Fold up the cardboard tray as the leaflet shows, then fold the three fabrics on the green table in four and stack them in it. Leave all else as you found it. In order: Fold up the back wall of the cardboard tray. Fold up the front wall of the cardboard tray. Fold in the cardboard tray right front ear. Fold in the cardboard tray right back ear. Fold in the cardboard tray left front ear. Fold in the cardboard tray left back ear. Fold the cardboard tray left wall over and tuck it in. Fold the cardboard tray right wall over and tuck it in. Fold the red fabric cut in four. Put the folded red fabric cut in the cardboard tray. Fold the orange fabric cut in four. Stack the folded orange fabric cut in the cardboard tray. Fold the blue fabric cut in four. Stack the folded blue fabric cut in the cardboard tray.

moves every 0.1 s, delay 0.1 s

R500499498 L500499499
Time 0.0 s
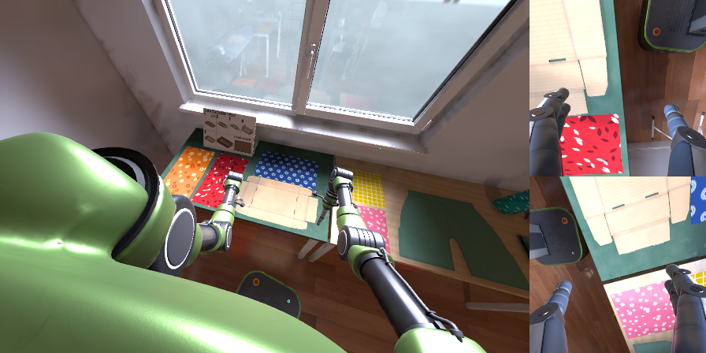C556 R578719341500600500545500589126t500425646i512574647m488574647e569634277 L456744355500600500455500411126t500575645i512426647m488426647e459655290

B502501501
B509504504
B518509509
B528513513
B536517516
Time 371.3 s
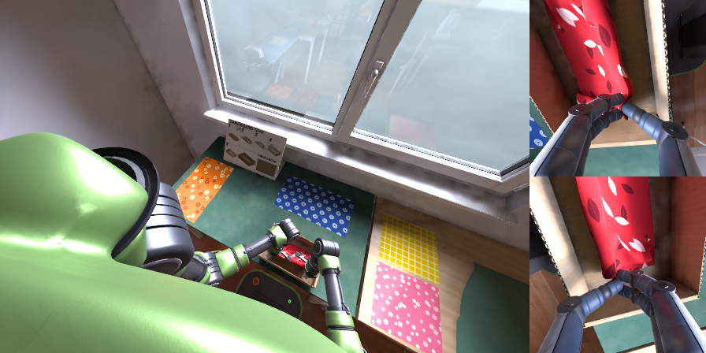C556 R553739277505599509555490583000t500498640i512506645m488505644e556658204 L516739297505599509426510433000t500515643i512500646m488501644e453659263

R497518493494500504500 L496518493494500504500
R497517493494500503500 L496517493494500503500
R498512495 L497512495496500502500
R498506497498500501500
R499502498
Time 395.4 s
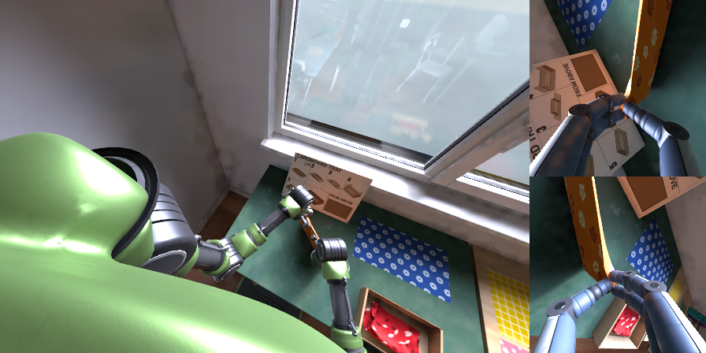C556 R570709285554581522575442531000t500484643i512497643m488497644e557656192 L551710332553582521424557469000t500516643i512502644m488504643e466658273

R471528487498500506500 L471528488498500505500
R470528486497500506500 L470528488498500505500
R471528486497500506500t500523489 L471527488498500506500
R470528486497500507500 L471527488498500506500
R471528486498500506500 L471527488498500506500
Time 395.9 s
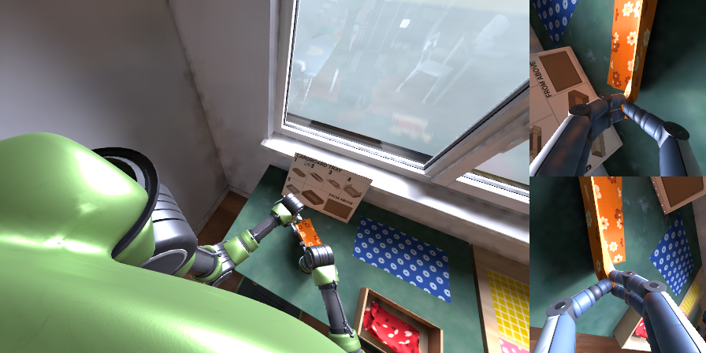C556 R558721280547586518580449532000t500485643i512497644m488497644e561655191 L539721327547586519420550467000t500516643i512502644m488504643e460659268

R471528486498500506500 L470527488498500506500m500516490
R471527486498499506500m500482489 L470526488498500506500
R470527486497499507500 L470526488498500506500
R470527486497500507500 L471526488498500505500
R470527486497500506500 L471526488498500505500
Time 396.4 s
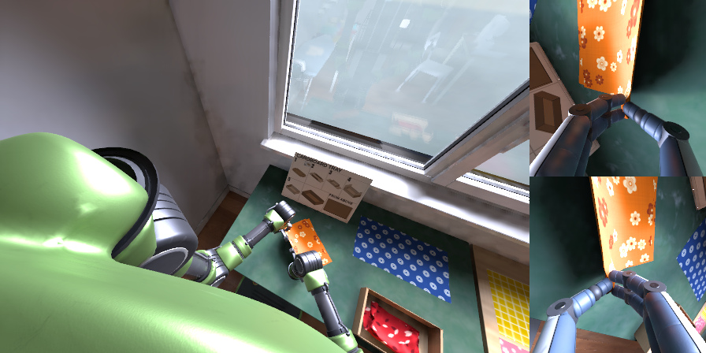C556 R545734274539591515584458534000t500485643i512497644m488497644e564655192 L526734321539591515416542466000t500516643i512502644m488504643e455659264

R470527486498500506500 L470526488498500506500
R470526486498500506500 L471525488498500506500
R470526486498500507500 L470525488498500506500
R471526486497500507500 L471526488498500506500
R472525487497500506500 L472524489498500505500
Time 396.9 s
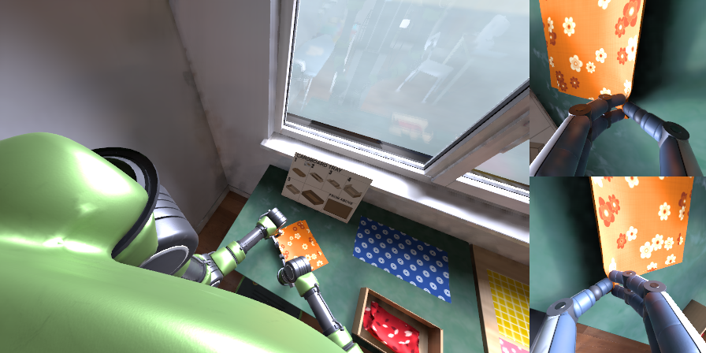C556 R533744270533594513587465535000t500485643i512497644m488497644e566656196 L514744317532594513413534465000t500516643i512502644m488504644e452659260

R480518490 L480517491499500504500
R489510494 L489509495
hold
hold
R500500498500500501500
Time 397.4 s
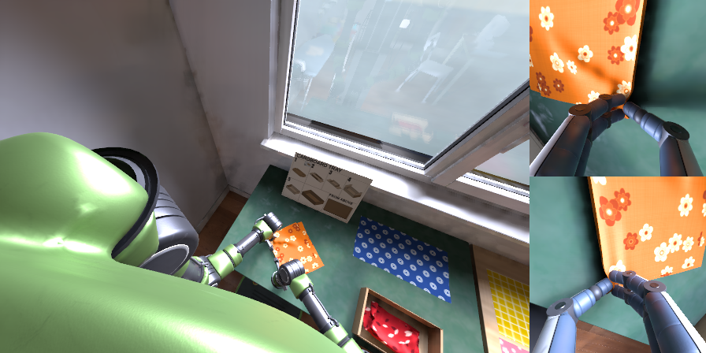C556 R528748268530595511588468535000t500485643i512497644m488497644e566657198 L509749315529595512412531464000t500516643i512502644m488504643e451658259

hold
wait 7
Rt500520490i500487492m500486491 Lt500480490i500514491m500512492
Rt500509497i500502499m500502498 Lt500491497i500499498m500497499
Rt500495502i500520503m500520502 Lt500504502i500481502m500479503
Rt500490503i500523503m500522502 Lt500510503i500477502m500477503
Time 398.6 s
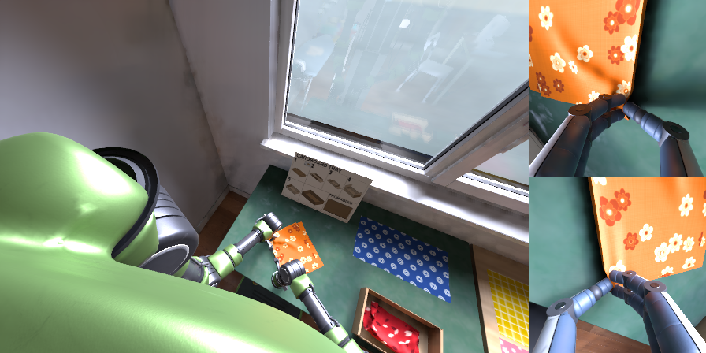C556 R528748268529595511588469535000t500486642i512499644m488499644e566657198 L509749315529595512412531464000t500515642i512500644m488501644e451658259

R500500499t500487503i500527502m500526502 Lt500513504i500474503m500473503
Rt500492502i500515501m500515501 Lt500508502i500486501m500485501
Ri500507501m500507501 Lm500493500
Ri500501500 Lt500504501
R500497499500499500500 L499497499i500501500m500501500
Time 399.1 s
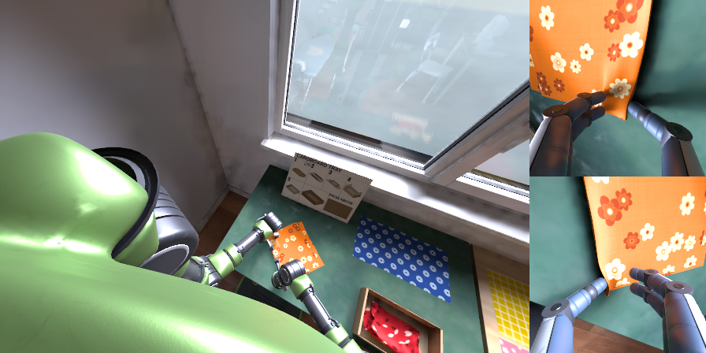C556 R528748268529595511588469535031t500476645i512525647m488524647e566657198 L509748315529595512412531464030t500523645i512475647m488475646e451658259

R500491499t500498501 L497491499500499500500
R502484500500497500500 L497484499500498500500t500504500
R506478501500496500500 L498477500500496500500t500501500
R511474503500493500500 L499474500500493500500t500499500
R516473504500491500500t500501499 L499473500500491500500
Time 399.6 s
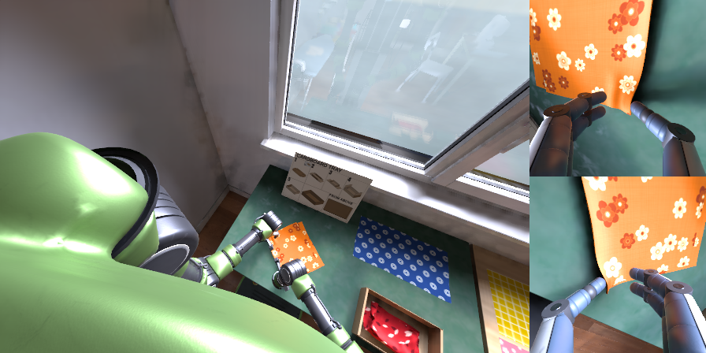C556 R529743268528595512587469539033t500474646i512524646m488524647e567656195 L509743315528595513413531462034t500527646i512476647m488476646e449658257

R520476508500488500500 L500477499499488500500
R523482512500485500500 L500482499499485500500
R526488515500483500500 L500488498499483501500
R528493518499481501500 L500493496499481501500
R528496519499480501500 L500496495499480501500
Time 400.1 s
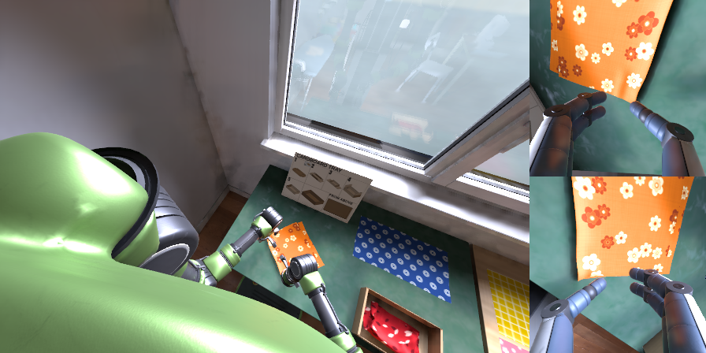C556 R540734273523596518576470557032t500475645i512524646m488524647e563656193 L509735315524595518424530443032t500525646i512476647m488476646e448658257

R528497521499479501500 L500497494498479501500
R527498521499478501500 L501498493498479501500
R527497522499478501500 L502498492498479501500
R526498523499479501500 L504498492498479500500
R525497524499479500500 L504497491498479500500
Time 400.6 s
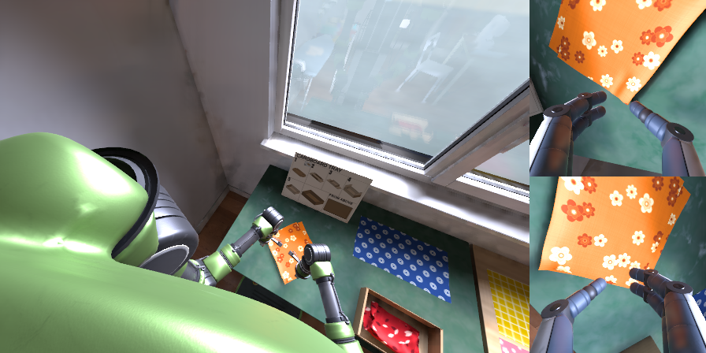C556 R551734282514596523556473579032t500475645i512524646m488524647e557657199 L509734312517596522444527422032t500525646i512476647m488476646e448658257

R523497524499479500500 L505497491498479500500
R522497524499479500500 L506497490498479500500
R520498524498479501500 L508498489498479500500
R519499524498479501500 L508499489498479500500
R516500524497479501500 L508501488497479500500
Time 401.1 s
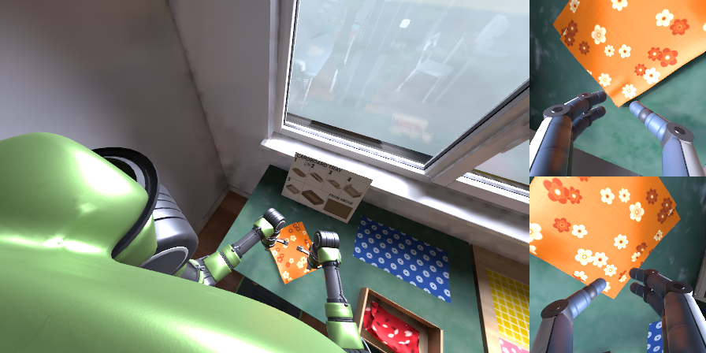C556 R559733292506597524532475591032t500475645i512524646m488524647e556659211 L511733309510597523468525409032t500525646i512476647m488476646e447658257

R512502523497479501500 L507503487496480500500
R508504521496480501500 L506505485495480499500
R505507519495480501500 L506506484495480499500
R503508518495480501500 L506508484495480499500
R501508518495480500500 L507508484495481498500
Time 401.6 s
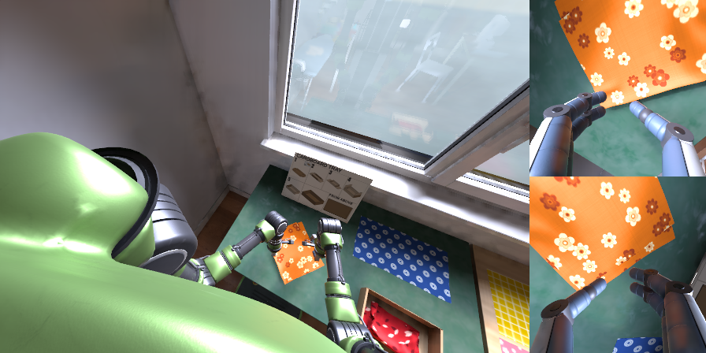C556 R564735301498598519504481598032t500475645i512524646m488524647e557658225 L514735303503598520497520402032t500525646i512476647m488476646e447658257

R500508518495480500500 L507508485495481498500
R499508518495480500500 L508508485495481498500
R498508517494480500500 L509509485495481497500
R498508516494481500500 L510509486495481497500
R498506513496484500500 L508507488496484497500
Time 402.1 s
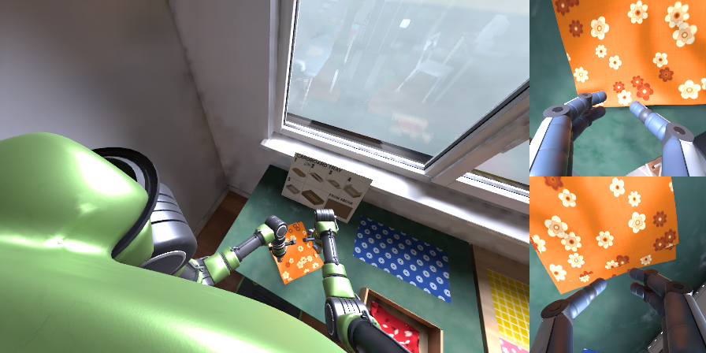C556 R564739308493599510475489596032t500475645i512524646m488524647e558656239 L518739297501599513524512404032t500525646i512476647m488476646e446658257

R498503507498490500500 L505504493497490498500
L502501496
hold
hold
hold
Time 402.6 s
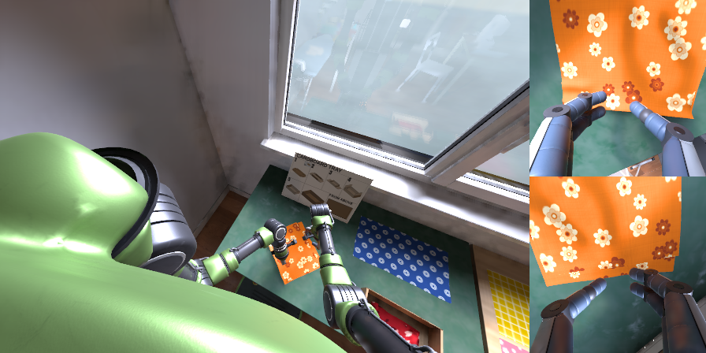C556 R563740311492599506464491593032t500475645i512524646m488524647e557655242 L519740294502600510536508407032t500525646i512476647m488476646e445658257

hold
R500500500
hold
hold
L499499498
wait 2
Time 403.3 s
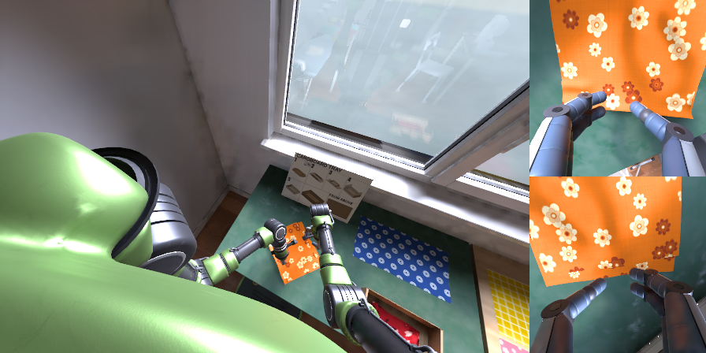C556 R563740311492599506464491593032t500475645i512524646m488524647e557655242 L519740294502600510536508407032t500525646i512476647m488476646e445658256

hold
hold
R497509500497500499500 L499509501498500499500
R495517501495500498500 L499518502495500498500
R495522501494500497500 L499523503494500498500
R497520501 L499521502
